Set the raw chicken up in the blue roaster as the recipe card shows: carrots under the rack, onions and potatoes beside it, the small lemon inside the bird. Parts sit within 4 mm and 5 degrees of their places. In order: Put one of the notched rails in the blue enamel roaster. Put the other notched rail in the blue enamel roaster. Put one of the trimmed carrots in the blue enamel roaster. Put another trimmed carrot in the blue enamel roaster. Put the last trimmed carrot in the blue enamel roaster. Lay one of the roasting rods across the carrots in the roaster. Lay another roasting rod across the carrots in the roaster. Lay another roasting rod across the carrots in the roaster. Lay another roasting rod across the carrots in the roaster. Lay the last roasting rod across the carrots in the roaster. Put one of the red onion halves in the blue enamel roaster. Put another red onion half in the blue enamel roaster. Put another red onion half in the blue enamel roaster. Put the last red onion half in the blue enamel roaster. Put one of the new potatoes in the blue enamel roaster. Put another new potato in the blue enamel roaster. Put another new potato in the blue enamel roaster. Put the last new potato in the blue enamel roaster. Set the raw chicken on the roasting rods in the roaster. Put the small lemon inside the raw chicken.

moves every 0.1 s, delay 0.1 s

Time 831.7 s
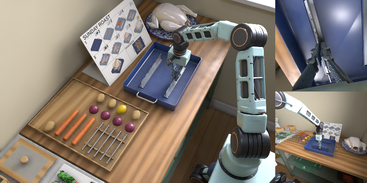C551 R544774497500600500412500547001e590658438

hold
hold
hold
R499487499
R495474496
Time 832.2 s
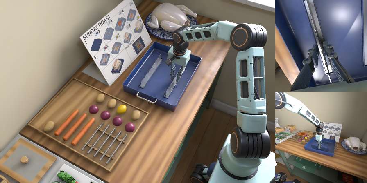C551 R544774497500600500412500547016e590657438

R481471486
R466477477499500499503
R458486471
R456493469499501499500
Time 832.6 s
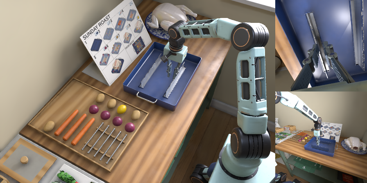C551 R534762490501600500412500547019e584651431

R456498468499501499500
R456500469499500499500
R455500469499500499500
R455500469499500499503
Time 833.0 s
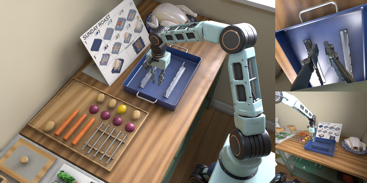C551 R514761476503600499412503548019e573651428

R455500468499500499500e475507498
R455500469499501499504
R456500469
R456500468499500500500
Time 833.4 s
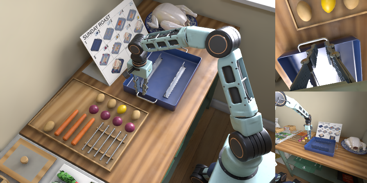C551 R497761464505600498413505549023e564654428

R455500468499500500500
R455500469499500499500
R455501468
R456501468499501500503
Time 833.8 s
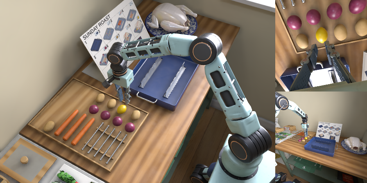C551 R477761450506600496413507549023e550659425

R456500469499501500500
R455500469499500499505
R455501469
R455501469500500500500
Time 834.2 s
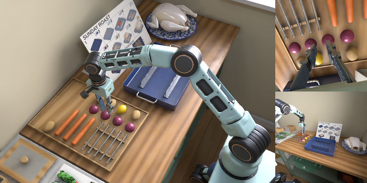C551 R457761436508600495413509549028e534669419

R455501469500501500500
R458502470499501500500
R468503477
R479503486500500500500
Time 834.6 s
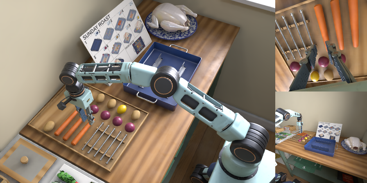C551 R436762421509599494414511550028e515689406

R490501494
hold
hold
hold
